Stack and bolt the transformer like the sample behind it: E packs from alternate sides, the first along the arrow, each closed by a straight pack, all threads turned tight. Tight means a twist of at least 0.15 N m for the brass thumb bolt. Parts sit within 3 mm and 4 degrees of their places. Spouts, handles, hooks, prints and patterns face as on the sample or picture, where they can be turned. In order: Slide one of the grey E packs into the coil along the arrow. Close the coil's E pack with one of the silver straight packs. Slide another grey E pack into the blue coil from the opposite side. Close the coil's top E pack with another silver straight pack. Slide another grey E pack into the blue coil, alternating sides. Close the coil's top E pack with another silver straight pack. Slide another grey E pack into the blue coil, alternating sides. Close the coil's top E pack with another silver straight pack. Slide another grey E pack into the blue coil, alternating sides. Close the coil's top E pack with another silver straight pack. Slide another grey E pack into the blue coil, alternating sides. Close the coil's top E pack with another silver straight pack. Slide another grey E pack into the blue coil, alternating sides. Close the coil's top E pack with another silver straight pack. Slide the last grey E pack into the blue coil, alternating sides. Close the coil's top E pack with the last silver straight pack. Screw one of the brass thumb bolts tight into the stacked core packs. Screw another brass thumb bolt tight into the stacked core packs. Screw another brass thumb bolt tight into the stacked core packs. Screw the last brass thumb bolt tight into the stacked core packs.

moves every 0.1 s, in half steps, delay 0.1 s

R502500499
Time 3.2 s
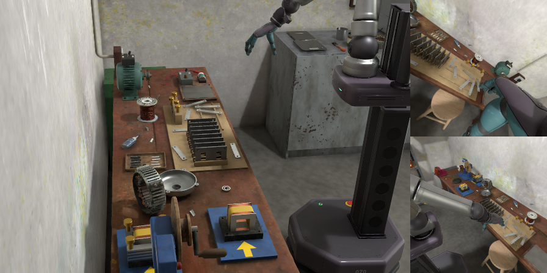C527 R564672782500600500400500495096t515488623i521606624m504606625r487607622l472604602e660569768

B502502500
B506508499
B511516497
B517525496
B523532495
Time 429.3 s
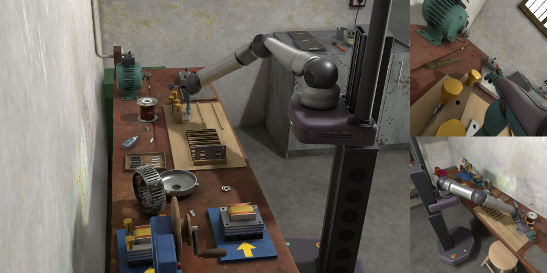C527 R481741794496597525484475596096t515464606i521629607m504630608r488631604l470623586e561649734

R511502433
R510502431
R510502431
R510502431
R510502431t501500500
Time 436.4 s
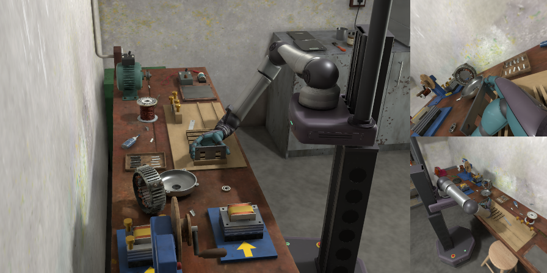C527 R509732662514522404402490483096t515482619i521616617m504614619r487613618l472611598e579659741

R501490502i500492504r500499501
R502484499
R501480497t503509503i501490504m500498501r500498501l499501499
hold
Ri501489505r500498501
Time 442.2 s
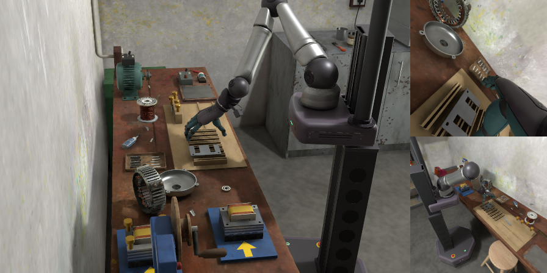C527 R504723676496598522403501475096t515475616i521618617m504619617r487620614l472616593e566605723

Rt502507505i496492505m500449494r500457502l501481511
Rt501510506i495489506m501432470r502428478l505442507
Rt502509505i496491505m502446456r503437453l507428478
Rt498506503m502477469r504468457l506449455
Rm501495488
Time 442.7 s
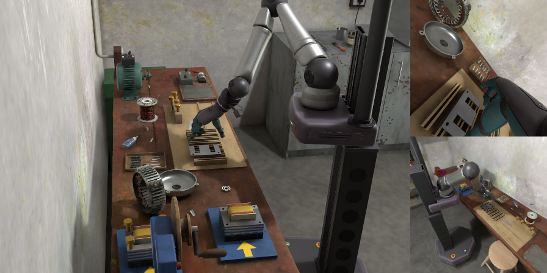C527 R504723676496598521403501475079t517484622i516608623m505549591r489547592l475557599e566605723

Rm501499494l500499483
Rm500499495r500500494l500500495
R503500501500492500500t500514502i500488501
R501500502497478499500l501500499
R502500504495456498500t501513501i500488499
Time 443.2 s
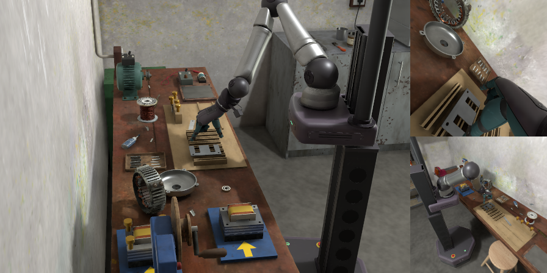C527 R504723676495598521403501474067t515490623i515601625m506544574r490540567l478539560e566605723

R503502505491434495500t500507500i499489489
R503502507489420494500i500487482
R503502507488414492500t500500497i501490485
R503502505489412490500t500505493i501498493
R502502504491410489500t501511485i501499499e459498477
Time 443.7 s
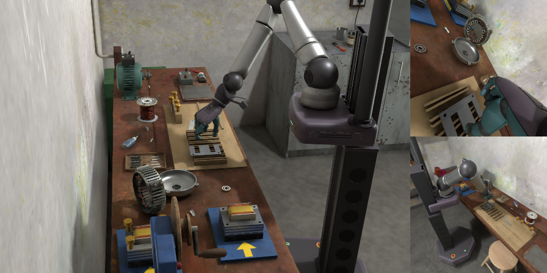C527 R504723676491599512427501432042t515504624i516578609m506543574r490540566l479539560e571602723

R502502504492410488500t500511484i500499500
R502502504494410487500t500506494i500498499
R502502504498410486500t499500504i500495499m500500498r500500499l500501499
R501502502500412485500t500501497i500500499m500501500r500500501l500501500
R500502500501412484500t500500498i500498500m500501500r500500499
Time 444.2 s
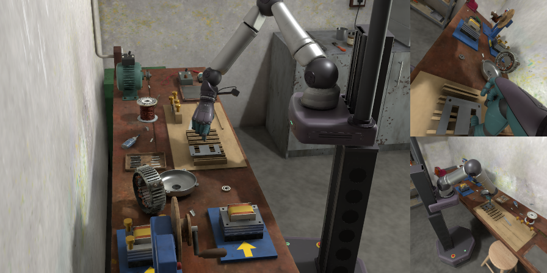C527 R504724677495600502488501401028t516516612i516575607m506543574r490540566l479539559e560604718

R500502500501412484500t501501495i500502501m500500501r500500501l500500501
R500502500504412485500t499499501i500499500r500500499l500499500
R500502500507412486500t500501498i500502500r500500501
R501504497508412488500
R501504497510410489500
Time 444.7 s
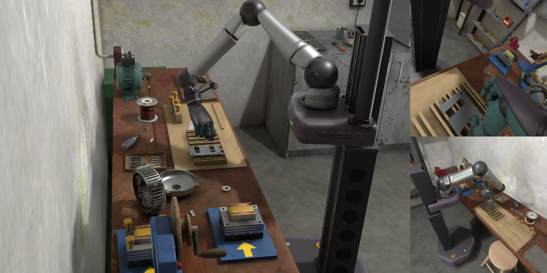C527 R504725678505600504554501416028t516517609i516575607m506544574r490540566l478539559e544611710

R503504497511410491500
R501502497513410494500
R504502498514412496500
R504504498514412496500
R504502500514420498500
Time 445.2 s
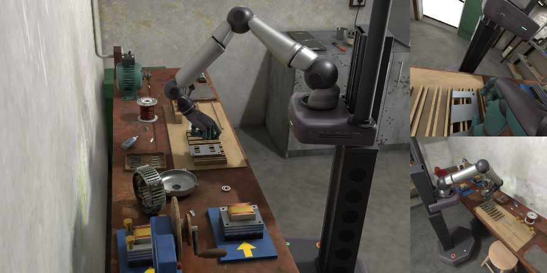C527 R504726678504599516595501470027t516518607i516576607m506544574r490540567l478539559e533614696

R503502501511434499500
R503500501509456500500
hold
hold
hold
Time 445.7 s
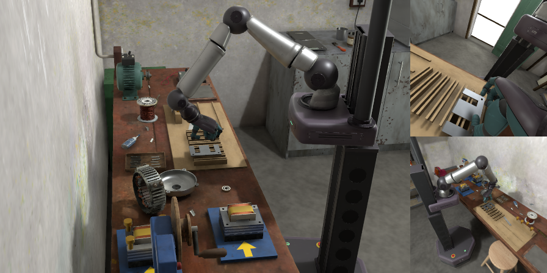C527 R504727678496597524599500515027t516518607i516576607m506544574r490540567l478539559e530612687

hold
hold
R503500501
R503502503
hold
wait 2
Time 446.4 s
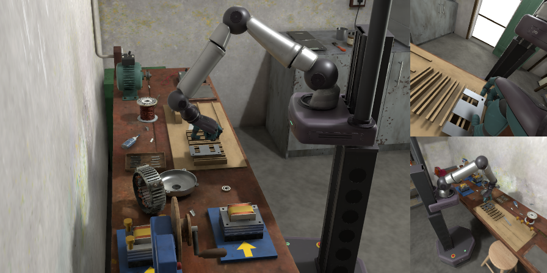C527 R504727679496597524599500515027t516518607i516576607m506544574r490540567l478539559e530612687

R503508501
R502520499
R502538499
R502548499
R503554501502500499500
R503552501
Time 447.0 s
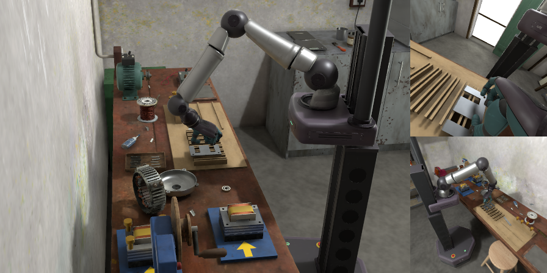C527 R504733678496597524599500515027t516518607i516576607m506544574r490540567l478539559e527616686

R502540499
R503526501
R503516501
R501510502
R501508502
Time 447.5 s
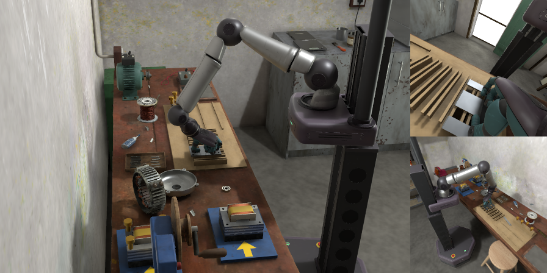C527 R504741679497597525599500515027t516518607i516576607m506544574r490540567l478539559e524622685

R501510502
Rt499499500
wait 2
R501508502t500499500i499501501
R501506502t501504500i500496501
hold
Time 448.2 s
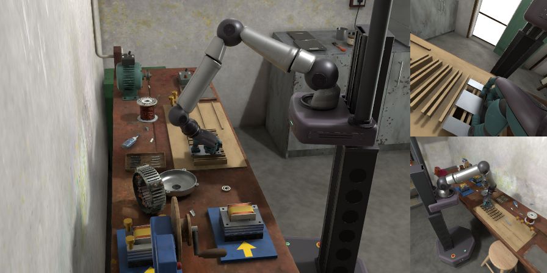C527 R504742679496597525599500515027t516518606i516576607m506544574r490540567l478539559e524622685

Ri501496501
Rt501504500i501495500
Ri500495500
Rt500502501i499500500
Rt500506499i501494498m500500499r500500498l501501499
Rt500513496i502487494m500500497r500500497l501501498
Rt501519494i503481491r500500497l501500497
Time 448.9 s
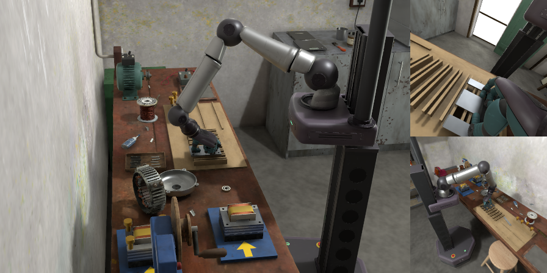C527 R504742678496597525599501516022t517521606i517571608m506544574r490540566l479539559e524622685

Rm500500497r500500497l500500497
Rt502520493i504480490m500500497r500500497
R505504502m500500497r500500497l501500498
R505500502t501520493m500500497r500500497l501501498
R503494503
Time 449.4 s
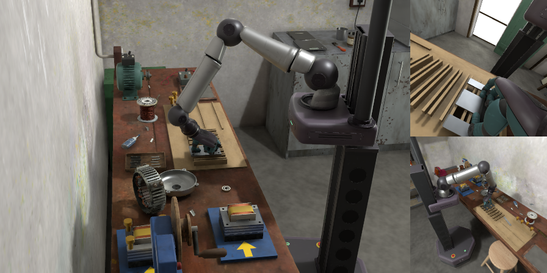C527 R504742678496597525599501516021t517521606i517571608m506544569r490540561l479539555e524622685

R503490503m500500497r500501497l500500498
R503490501
Ri503480490m500500497l500501498
hold
Rm500501498r499501499l500501499
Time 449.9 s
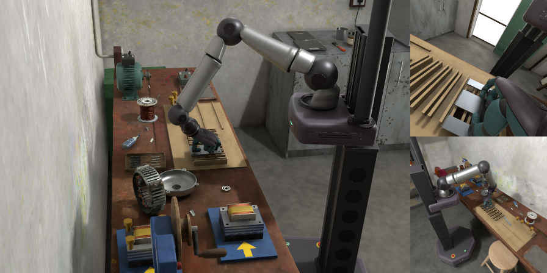C527 R504741679496597525599500515021t517521607i517570608m506544565r490541558l479540552e525622685

hold
R503496501
R503488501r500501499l500501499
R503478501
R503454501
R503430501
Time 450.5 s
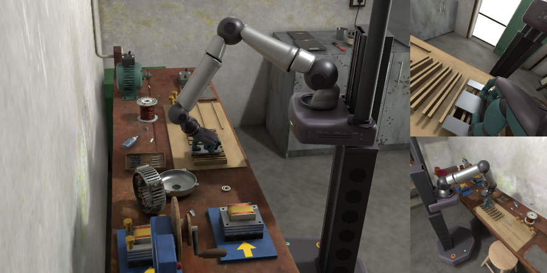C527 R504739679496597525599500515022t517521607i517570608m506545563r490542556l478542551e525620686

R502408499
R501396497500502500500
R504394489500510500500
R506400480500522500500
R512430455500538500500
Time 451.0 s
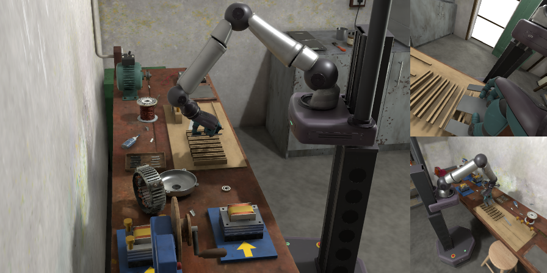C527 R504720678497597525599500513022t517521608i517570608m506545563r490542556l478542551e532607686

R516464433500552500500
R517488422500560500500
R517496422500562500500
R517498426500564500500
R517498431500564500500
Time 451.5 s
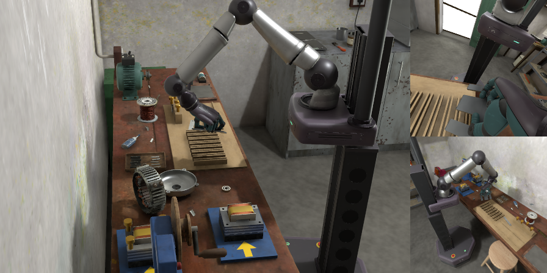C527 R507711665506597524597500476022t517521608i517570608m506545563r490542556l478542551e534603684

R516498435498564501500
R516498440498564501500
R517498442498564501500t501521491i504481491r500501500
R515498442500564500500
R515498442500564500500
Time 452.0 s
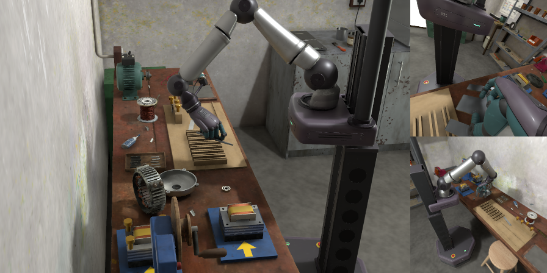C527 R511712650517597518574500433022t517521608i517570608m506545563r490542556l478542551e536601686

R514496443498564501500
R514496445498564501500
R514496445498564501500
R515498447500564500500
R517498446500564500500
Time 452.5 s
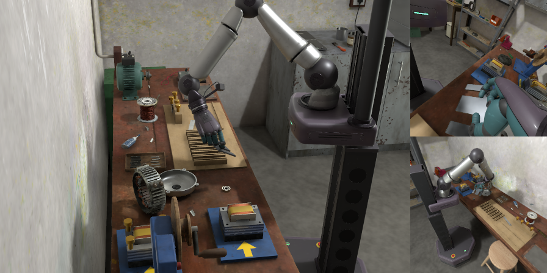C527 R515711636524597508533500406021t516521607i519570609m506545563r490543556l478542551e540597689

R515498447501564502500
R516496444499562503500
R516496444499562503500
R517498446498564501500
R519498445500564500500t503520491
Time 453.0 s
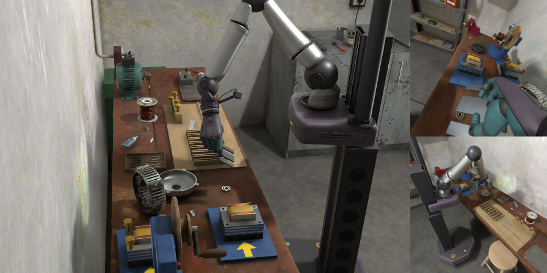C527 R518711623524597496485500401021t516521607i519570609m506545563r490543556l478542551e546592690

R518496443500564500500
R520496442500562500500
R519498441500562500500
R521498440500562500500
R519496436500564500500
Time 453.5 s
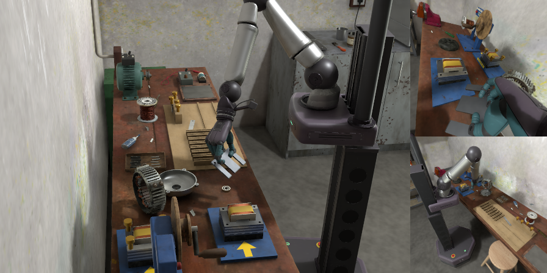C527 R521712610520597485440500420021t517521607i519570609m506545563r490543556l478542551e546594693

R520496434501564502500
R522496428501564502500e424572460
R524498423501562502500
R523504421500560500500
R519526436500550500500
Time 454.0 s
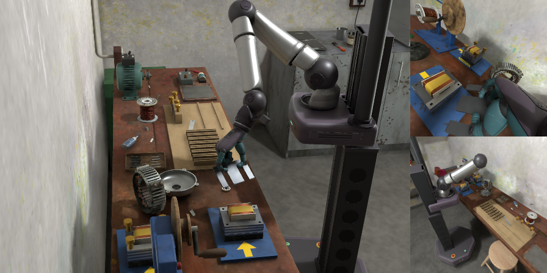C527 R525712594511597478409501459021t517521607i519570609m506545563r490543556l478542551e532608689

R515548456501538502500
R509550481501522502500e459566440
R506538493t503520491e476548471
R501518502e491526491
R501506502e497508499
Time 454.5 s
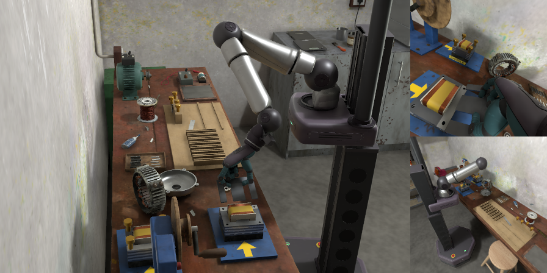C527 R528720584505597476401501484021t517521607i519570609m506545563r490543556l478542551e521622670

Re500502500
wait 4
R502496504
R502494504
hold
hold
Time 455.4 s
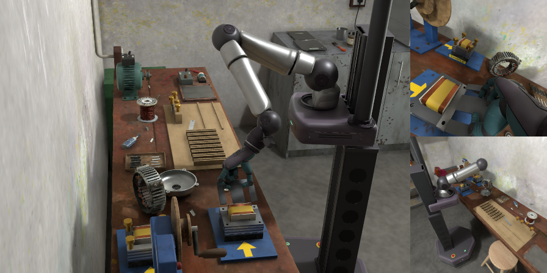C527 R528721585505597476401501484021t518521607i519570609m506545563r490543556l478542551e520623670

hold
R501502493498504501500
R503508488
R505514487500504500500
R504516494
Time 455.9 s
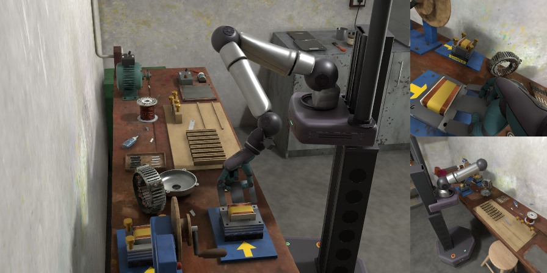C527 R528722583504597476401500486021t518521607i519570609m506545563r490543556l478542551e519624668

R502520504500502500500
R502526508
R500532509
R501534506
R502522504
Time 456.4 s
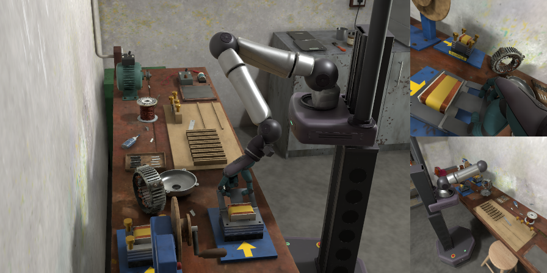C527 R528729583504597476401500487021t519521607i519570609m506545563r490543556l478542551e518629666

hold
hold
hold
R504498498
R505498491
R505498482
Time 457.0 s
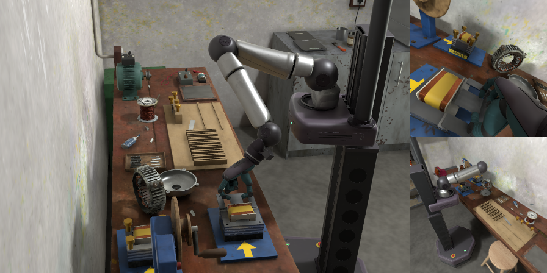C527 R528731583504597476401500487021t519521607i519570609m506545563r490543556l478542551e517631665

R508498474
R508496470e496512473
R507496468
R505498473
R505498482
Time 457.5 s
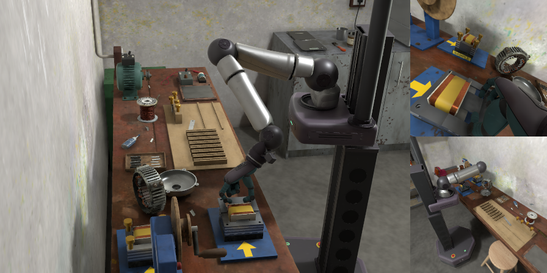C527 R529731578503597476401500487021t519521607i519570609m506545563r490543556l478542551e516633660

R502500490
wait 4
Rt501516494i501485493
Rt500506498i500494498
R503496501t500499500i500501500
Rt500496500i500503500
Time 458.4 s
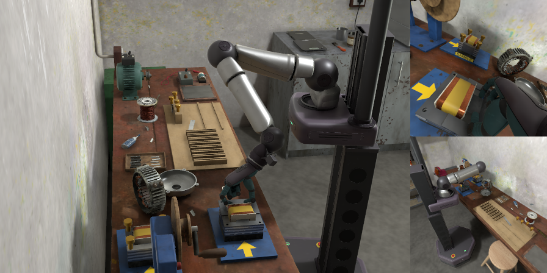C527 R530731575504597476401500487021t519521607i519570609m506545563r490543556l478542551e516634657

R501494502t499495500i500505500
R502492504t499497500i499505500m500499503r500499502l500498502
R502486504503500501500t498500499i498503499m500499507r500497504l500499503
R502482508505500502500i498501499m500498507r500498506l501498506
R498486525514498502500m500500506r500499504
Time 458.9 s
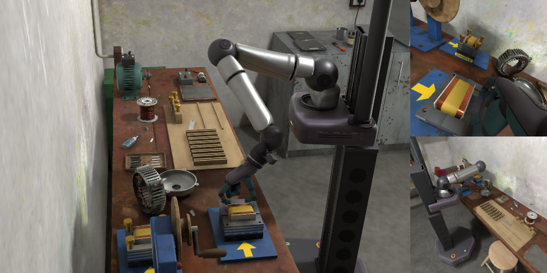C527 R530729575504597477401500487027t517518607i517576609m506543568r490541559l478541553e517632657

R495494546524498504500m500500505l500500503
R495508555531498506500i500499499r500500502l500500502
R495518551531498506500r500500502e504488480
R500524533524498504500r500500502l500500502
R500522513r500500502l500500501
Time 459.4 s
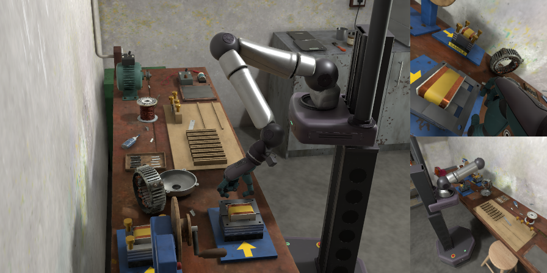C527 R528730585500600496401500485026t517518606i517575607m506543574r490540564l478540558e518626655

R503514492505500502500r500500502
R504506476503500501500l501499501
R508500465
R508498461
R507498464
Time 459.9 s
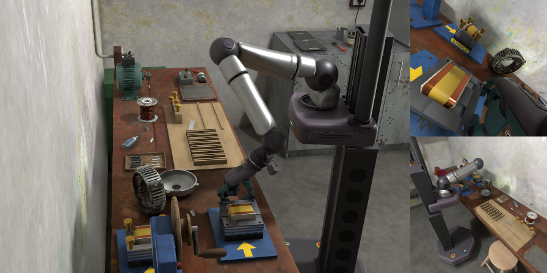C527 R529733582499600500401499485026t517518606i516575607m506543574r490540566l479539560e518628649

R507498468
R504498480
R504494494
R501478511e501490517
R499456522e503470536
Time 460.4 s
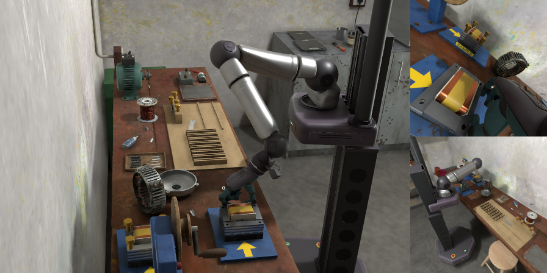C527 R529733577499600500401499485026t517518606i516575607m506543574r490540566l479539560e518629644

R498422521e513442542
R500402513e521426541
R503422505e518442529
R502460504
R503488501
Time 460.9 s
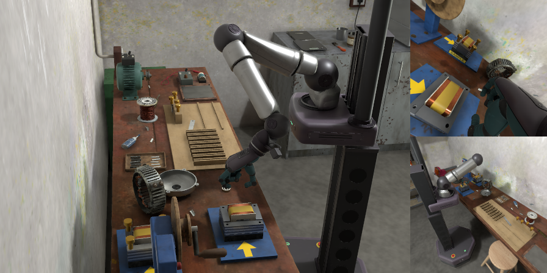C527 R529717580499600500401499485026t517518606i516575607m506543574r490540566l479539560e521618652

hold
hold
R499500516499502503500t500505500i500495500
R494500536500506504500
R488500569500512509500i500495500
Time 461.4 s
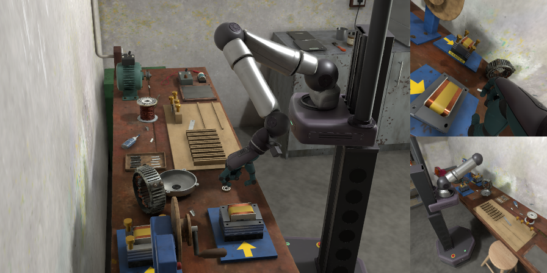C527 R529716581499600500401499486022t517520606i517572607m506543574r490540566l479539560e521617653

R481498597500518513500i500496500e506486557
R475498624499522516500t500501500e510484575
R471498639498524519500t500503500e516484587
R472494645496522520500t500501500i500498500e525478597
R473492647495520518500t501506498i501493498m500500498r500500498l500500498e536474607
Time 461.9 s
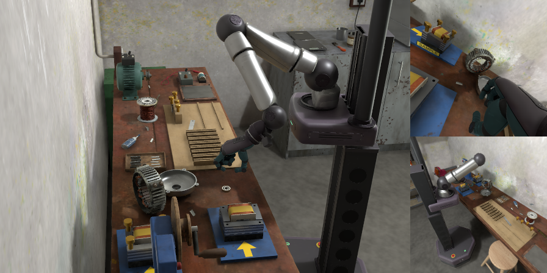C527 R523716605488599499401488500016t516525607i517568607m506543574r490540566l479539560e523614666

R471490648492516517500t500502499i500498499m500501500r499500500l500500499e551468622
R472492649491510513500t501500500i500502500m500500501r500500501l500500501e573464636
R470494650489502509500i499504501r500500501l500500501e601458647
R469496648487496506500t500499501e628452648
R467500649487490501500i500501501e651452637
